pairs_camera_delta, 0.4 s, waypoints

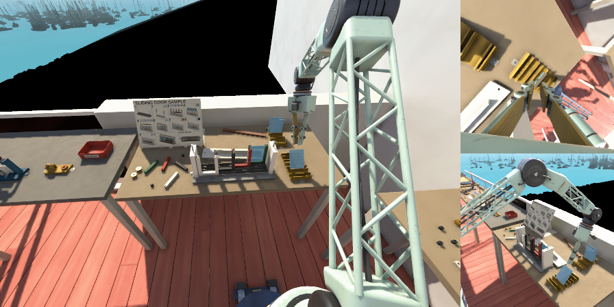R 381 -73 990, 3 95 31, 57 24 -79, 18. Base. Camera 783, 0 -72 -69

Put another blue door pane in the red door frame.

position x=-1 y=-2 z=+20 rotation rx=-12.1 ry=+25.4 rz=+4.2
